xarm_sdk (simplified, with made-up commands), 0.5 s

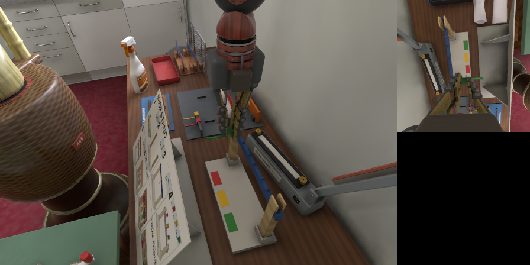R 689 -45 906, -1 0 -100, -94 -34 1, 15. Base. Camera 694 -404 1253, -15 69 -71, 99 16 -5
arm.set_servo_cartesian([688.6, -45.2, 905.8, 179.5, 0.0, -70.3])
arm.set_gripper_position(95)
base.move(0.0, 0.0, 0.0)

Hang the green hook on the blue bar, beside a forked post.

arm.set_servo_cartesian([764.4, -126.7, 893.0, 179.6, -0.2, -68.6])
arm.set_gripper_position(1)
